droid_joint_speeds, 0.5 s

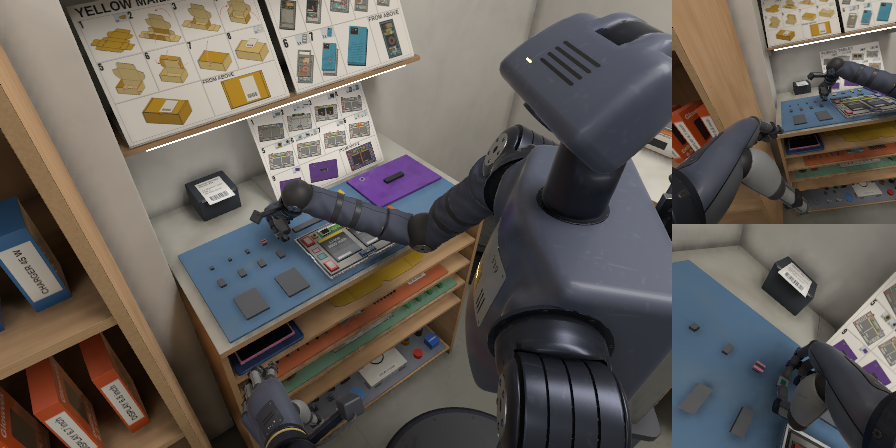R joints 24 18 -9 90 -6 -86 46, 599 -346 12, 0 0 -100, 75 -67 0, 4, tips 18 33 106, 19 59 108, 7 44 68, -9 40 60, -21 39 55. L joints -4 33 5 134 71 -71 5, 391 145 145, -4 -56 -83, -84 46 -27, 96, tips 15 12 123, 21 -106 124, 4 -106 125, -13 -107 122, -28 -104 102. Torso joints 687. Camera 219 468 817, 20 -73 -66, -97 -23 -4

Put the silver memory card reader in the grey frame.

[0.02, 0.00, 0.01, 0.05, 0.01, -0.07, -0.02, 1.00, 0.000, 0.000, 0.000, 0.000, 0.000, 0.000, 0.000, 0.000, -0.006, -0.002, 0.002, -0.003, -0.001, 0.000, -0.004, 0.00, 0.00, 0.00, 0.00, 0.00, 0.00, 0.00, 0.00, 0.000, 0.000, 0.000, 0.000, 0.000, 0.000, 0.000, 0.000, 0.000, 0.000, 0.000, 0.000, 0.000, 0.000, 0.000, 0.000]
